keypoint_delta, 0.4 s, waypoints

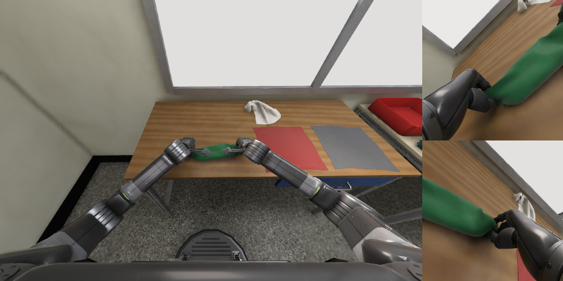R 144 582 424, 0 99 13, -1 -13 99, 0, tips 20 55 118, 21 90 128, 4 42 123, -12 69 122, -28 71 109. L -96 580 421, 1 99 13, -6 13 -99, 1, tips 10 -35 125, 18 -49 125, 3 -53 127, -13 -47 122, -28 -49 109. Base. Head 0 49. Camera 1445, 0 76 65, 100 0 0

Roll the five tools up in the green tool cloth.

R499501502501500488501501489t497503498i500500500m500498499r500501500l500500500 L500501502499499494499502485t508473490i501514494m502511495r500500500l500499500
